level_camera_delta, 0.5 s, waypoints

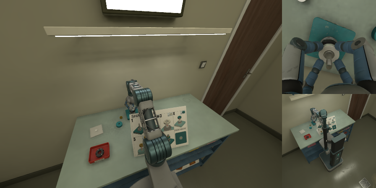R -87 635 696, 0 100 0, -99 0 11, 44, tips 0 -31 157, 31 0 157, 0 32 157, -32 0 157. Base. Camera 727, 0 56 83, 100 0 0

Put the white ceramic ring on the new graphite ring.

R500507500501500499505t500497500i503500500m500503500r496500500 B500500500
